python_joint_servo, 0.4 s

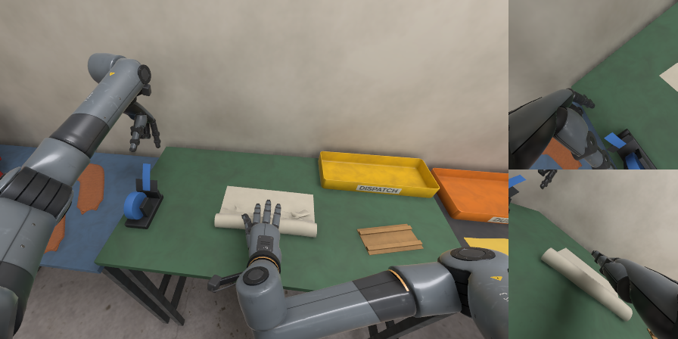R joints 48 35 -97 124 -12 -100 108, 416 20 53, 34 -2 -94, 94 -3 34, 28, tips 60 102 74, 33 140 100, 6 154 101, -22 144 97. L joints 55 47 -25 61 57 -101 10, 640 394 172, -54 0 -84, -84 1 54, 70, tips 17 13 122, 29 -103 124, 6 -44 75, -13 -40 67. Torso joints 719. Base. Camera 131 8 606, 71 7 -70, 10 -100 0
right.servo_j([0.836, 0.603, -1.685, 2.165, -0.215, -1.740, 1.882])
right.gripper.move(0.028)
right.move_thumb(0.060, 0.102, 0.074)
right.move_index(0.033, 0.140, 0.100)
right.move_middle(0.006, 0.154, 0.101)
right.move_ring(-0.022, 0.144, 0.097)
left.servo_j([0.961, 0.817, -0.442, 1.058, 0.990, -1.756, 0.167])
left.gripper.move(0.070)
left.move_thumb(0.017, 0.013, 0.122)
left.move_index(0.029, -0.103, 0.124)
left.move_middle(0.006, -0.044, 0.075)
left.move_ring(-0.013, -0.040, 0.067)
torso.move(0.719)
base.move(0.000, 0.000, 0.000)

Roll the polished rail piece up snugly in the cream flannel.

right.servo_j([0.791, 0.560, -1.759, 1.992, -0.278, -1.635, 1.969])
right.gripper.move(0.027)
right.move_thumb(0.058, 0.103, 0.074)
right.move_index(0.033, 0.143, 0.096)
right.move_middle(0.006, 0.155, 0.100)
right.move_ring(-0.022, 0.144, 0.098)
left.servo_j([0.958, 0.817, -0.442, 1.059, 0.989, -1.755, 0.167])
left.gripper.move(0.058)
left.move_thumb(0.017, 0.005, 0.124)
left.move_index(0.029, -0.097, 0.126)
left.move_ring(-0.013, -0.040, 0.066)
